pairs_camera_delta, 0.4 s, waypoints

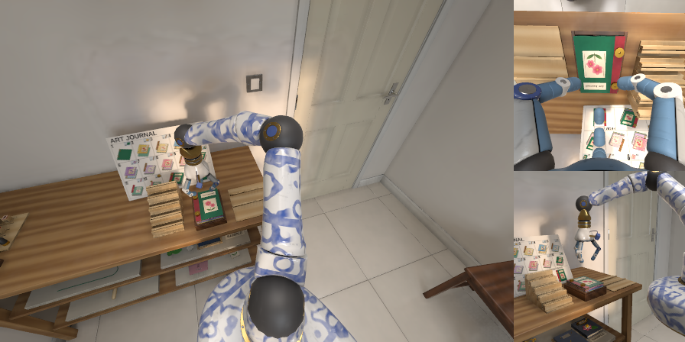R -217 68 811, 0 70 71, -98 -14 14, 59, tips 0 -37 139, 32 18 139, -33 19 139. Base. Camera 1604, 0 -71 -70

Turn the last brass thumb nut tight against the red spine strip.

position x=+21 y=-13 z=-32 rotation rx=-0.4 ry=+0.1 rz=-0.2 grip=+1 thumb thumb_x=+0 thumb_y=+0 thumb_z=-1 index index_x=+0 index_y=+0 index_z=+0 middle middle_x=+0 middle_y=+0 middle_z=+0 | base forward=+0 left=+0 turn_left=+0.0
